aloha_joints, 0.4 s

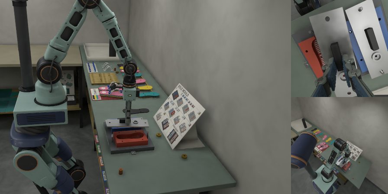R joints -3 24 -8 130 8 26 -3, 396 -24 864, 1 1 -100, 15 99 1, 15. Torso joints 351. Base. Camera 96 -1235 1559, 28 87 -41, 96 -27 8
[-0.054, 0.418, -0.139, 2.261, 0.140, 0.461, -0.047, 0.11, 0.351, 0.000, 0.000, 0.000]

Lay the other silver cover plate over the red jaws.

[0.086, 0.467, -0.103, 2.229, 0.111, 0.440, -0.264, 0.00, 0.351, 0.000, 0.000, 0.000]
